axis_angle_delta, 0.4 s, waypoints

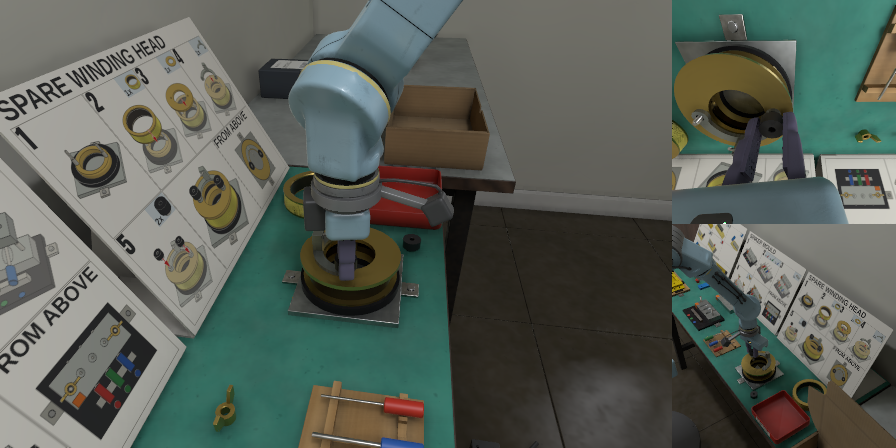R 421 -259 854, -1 0 -100, -20 98 0, 24. Camera 370 122 1171, 13 -82 -56, -99 -16 -1

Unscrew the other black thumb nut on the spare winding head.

position: -1.0 -0.7 0.1; rotation: 0.02 0.00 1.00 51.6; gripper: 0.0
